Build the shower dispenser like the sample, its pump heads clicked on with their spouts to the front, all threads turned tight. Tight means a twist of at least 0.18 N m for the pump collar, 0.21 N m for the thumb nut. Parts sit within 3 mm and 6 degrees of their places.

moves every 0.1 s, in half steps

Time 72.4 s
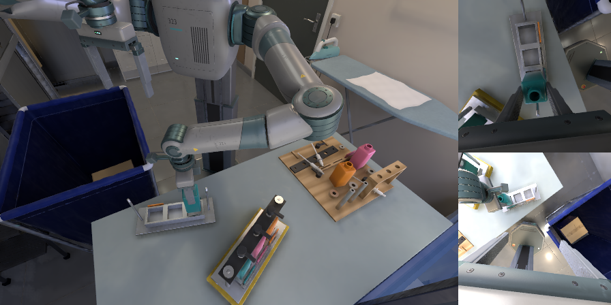C548 R427584381500600500405500531128e347530403 L467663341500600501483499598053e549571342

L501508503
L501520503
L501526503
L501524503
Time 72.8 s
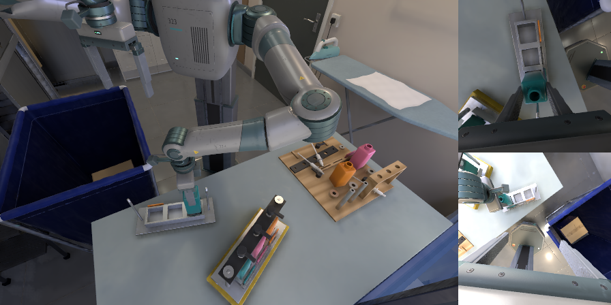C548 R427584381500600500405500531128e347530403 L468665341500600501483499598053e549573342

hold
hold
L499500502
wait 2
L499512502
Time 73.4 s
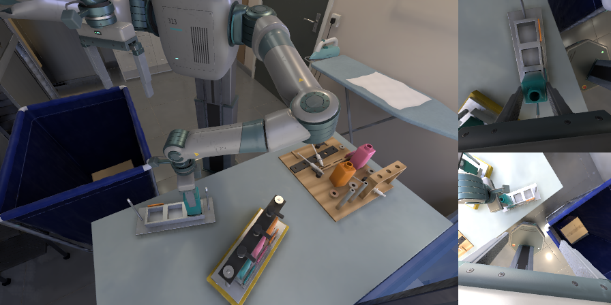C548 R427584381500600500405500531128e347530403 L468667341500600501483499598053e549574342

L499526502
L499536502
L499534502
L501524504
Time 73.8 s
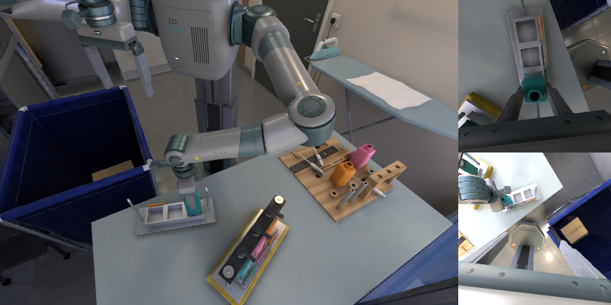C548 R427584381500600500405500531128e347530403 L467672341500600501483499598053e548577342

L501512503498500499513
hold
hold
hold
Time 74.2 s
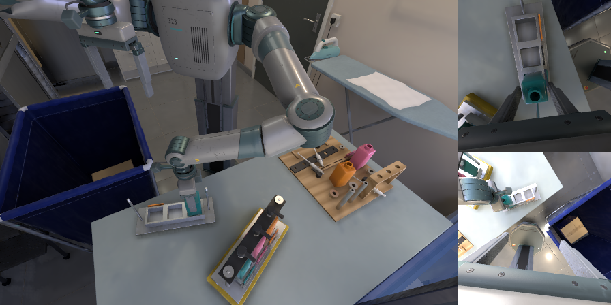C548 R427584381500600500405500531128e347530403 L468674341500600500483500598066e548578342

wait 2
L499472502
L501444503
L506406502e516442495
L516382503
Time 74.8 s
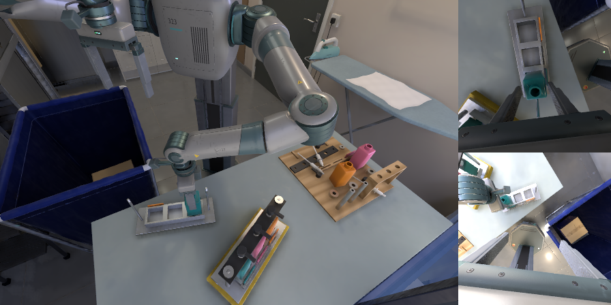C548 R427584381500600500405500531128e347530403 L468667341500600500483500598066e549574342

L546382500500498500500
L582398502502496501460
L613420503502494501460
L631436505502494501460
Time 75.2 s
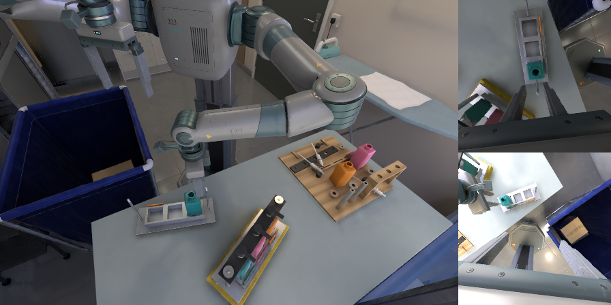C548 R427584381500600500405500531128e347530403 L478650341500600500481500598028e561564344

L639446506501494498483e631466556
L642450509e632470566
L640452508501494498500e627472575
L642456511e624480583
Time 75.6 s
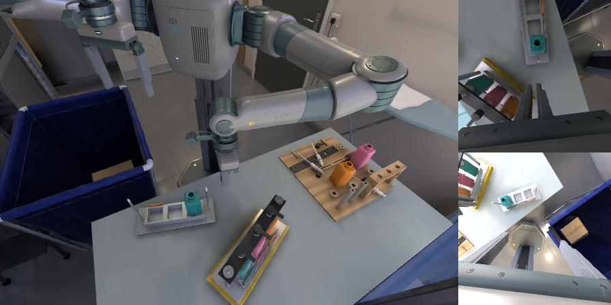C548 R428584381500600500405500531128e347530403 L497643341500600500479500598011e583559355

L642460511501494498500e623486593
L645464514501494498500e615490599
L645476520500494500500
L645484527501494498500
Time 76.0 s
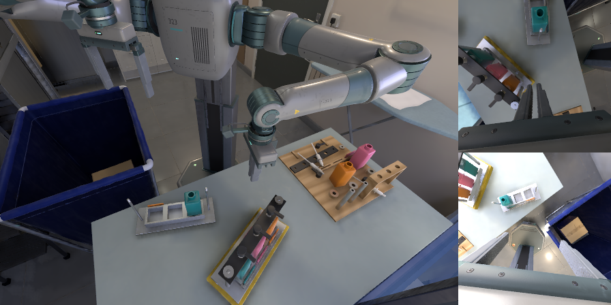C548 R428584381500600500405500531128e347530403 L523637343500600500475500597011e603557371

L645496533501494498500
L643504539501494498500
L641512544501494498500
L640516548500492500500
